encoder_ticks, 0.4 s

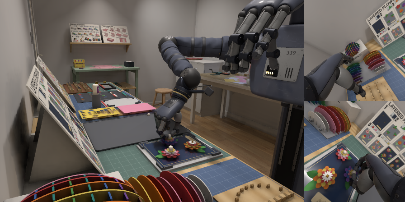R joints 93 37 -112 114 44 -62 86, 529 -101 36, 0 0 -100, 99 14 0, 2, tips 18 34 106, 18 57 108, 6 44 67, -10 41 60, -21 40 54. L joints 76 33 -35 103 51 -115 41, 563 206 315, 0 0 -100, -100 0 0, 96, tips 15 12 123, 21 -106 124, 4 -106 125, -13 -107 122, -28 -104 102. Torso joints 649. Base. Camera 896 445 345, -46 -85 -26, -88 48 2
3107,2472,771,3344,2552,1343,3025,2,18,34,106,18,57,108,6,44,67,-10,41,60,-21,40,54,2916,2426,1651,3224,2633,742,2511,96,15,12,123,21,-106,124,4,-106,125,-13,-107,122,-28,-104,102,649,0,0,2048

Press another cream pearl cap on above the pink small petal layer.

3098,2470,769,3337,2543,1347,3027,1,19,42,102,21,47,103,6,45,65,-10,42,58,-21,41,53,2916,2425,1650,3221,2632,744,2509,96,15,12,123,21,-106,124,4,-106,125,-13,-107,122,-28,-104,102,649,0,0,2048
